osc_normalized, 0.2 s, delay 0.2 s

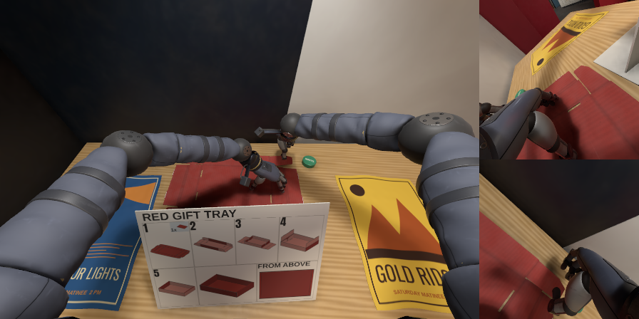R 664 -177 866, -14 -14 -98, 99 -4 -14, 24, tips 16 20 106, 17 74 107, 6 43 74, -10 40 66, -21 39 60. L 523 -107 818, 1 -1 -100, 4 100 0, 96, tips 15 12 123, 21 -106 124, 3 -101 126, -13 -107 122, -28 -104 102. Base. Head 0 49. Camera 127 -1 1441, 66 0 -75, 0 -100 0

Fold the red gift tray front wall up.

[0.000, 0.000, 0.000, 0.000, 0.000, 0.000, 0.50, 0.000, 0.000, 0.000, 0.000, 0.000, 0.000, 0.000, 0.000, 0.000, 0.000, 0.000, 0.000, 0.000, 0.000, 0.000, 0.067, 0.160, 0.066, 0.034, 0.018, 0.129, -1.00, 0.000, 0.000, 0.000, 0.000, 0.000, 0.000, -0.003, -0.068, -0.008, 0.000, 0.000, 0.000, 0.000, 0.000, 0.000, 0.000, 0.000, 0.000, 0.000, 0.000]
